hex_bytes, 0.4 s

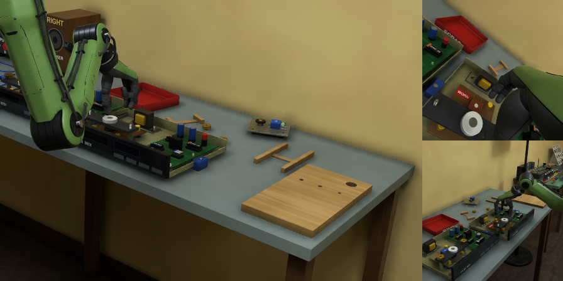R -187 590 1689, 4 100 -1, 61 -1 79, 58, tips 15 10 124, 24 83 125, 7 83 125, -10 40 66. Base. Camera 682, 3 37 93, 100 -8 0

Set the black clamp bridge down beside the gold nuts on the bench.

88C76095B82084F7A6661800800800800800800800800800800800800800800800
